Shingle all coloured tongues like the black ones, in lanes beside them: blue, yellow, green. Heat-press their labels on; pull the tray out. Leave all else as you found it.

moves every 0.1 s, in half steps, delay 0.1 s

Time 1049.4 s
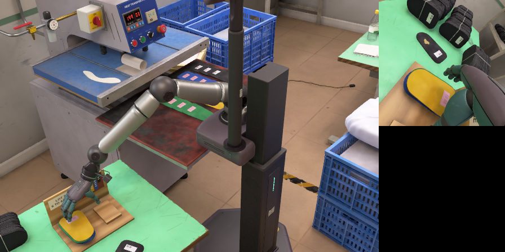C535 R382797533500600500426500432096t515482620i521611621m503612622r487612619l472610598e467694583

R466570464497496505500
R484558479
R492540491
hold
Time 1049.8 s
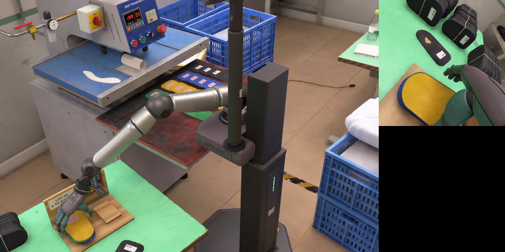C535 R376808526498600499428498431096t515482620i521611621m503612622r487612619l472610598e463710580

R502508500498500502500
hold
hold
hold
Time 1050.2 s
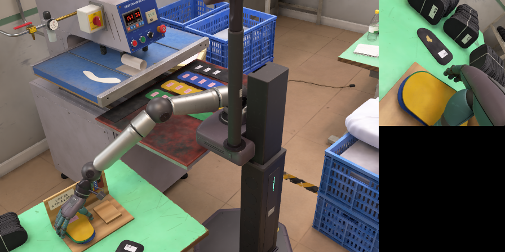C535 R376811526497600498428497431096t515482620i521611621m503612622r487612619l472610598e462712580

Rt500504502i500496503m501493503r500494503l500494504
Rt500512504i500490505m501487503r500488503l501490507
Rt500512504i500487504m500487502l501490506
Rt500509502i500487502m500489500r500489501l501493504
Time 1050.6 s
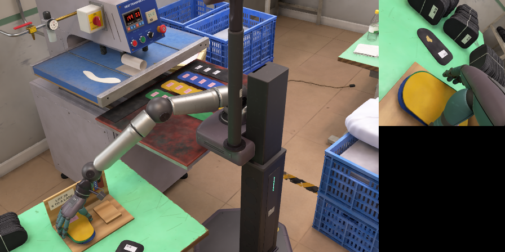C535 R376811526497600498428497431096t515489623i521606624m504603625r487604621l472603603e462712581

Ri500487500m500488500r500488500l500496502
Rt500492497i500498500m500499500r500494500l500496502
Rt500497499i500502500
Rt499500500i500503501
